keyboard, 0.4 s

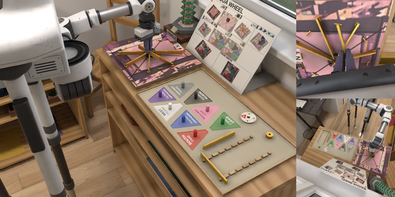R -35 846 1325, 0 100 -1, -75 -1 -66, 5. Base. Camera 939, -3 65 76, 100 4 0

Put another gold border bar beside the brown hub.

> a41 f6 w102 q2 x5
